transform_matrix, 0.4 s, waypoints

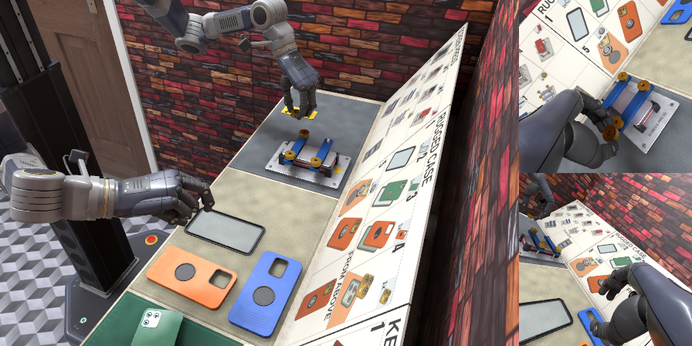R 437 -139 143, 39 35 -85, 63 57 53, 37, tips 15 20 125, 24 73 125, 6 73 125, -10 40 66, -21 39 59. L 468 281 110, -1 0 -100, -92 39 1, 19, tips 16 -30 124, 23 -64 125, 7 -62 125, -11 -43 56, -22 -42 51. Base. Camera 755 -508 635, -34 67 -66, 91 42 -3
right matrix: -0.665 0.634 0.393 0.437 0.747 0.565 0.351 -0.139 0.000 0.527 -0.850 0.143; gripper: 0.037; thumb: 0.015 0.020 0.125; index: 0.024 0.073 0.125; middle: 0.006 0.073 0.125; ring: -0.010 0.040 0.066; little: -0.021 0.039 0.059
left matrix: -0.393 -0.920 -0.006 0.468 -0.920 0.393 -0.002 0.281 0.004 0.005 -1.000 0.110; gripper: 0.019; thumb: 0.016 -0.030 0.124; index: 0.023 -0.064 0.125; middle: 0.007 -0.062 0.125; ring: -0.011 -0.043 0.056; little: -0.022 -0.042 0.051
base: 0.000 0.000 0.000

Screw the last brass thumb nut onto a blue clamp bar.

right matrix: -0.665 0.635 0.393 0.437 0.746 0.565 0.352 -0.139 0.002 0.527 -0.850 0.142; ring: -0.010 0.041 0.066
left matrix: 0.079 -0.997 0.000 0.504 -0.997 -0.079 -0.003 0.275 0.003 0.001 -1.000 0.109; gripper: 0.004; thumb: 0.017 -0.041 0.121; index: 0.023 -0.058 0.123; middle: 0.006 -0.058 0.123; ring: -0.010 -0.043 0.056; little: -0.021 -0.041 0.052
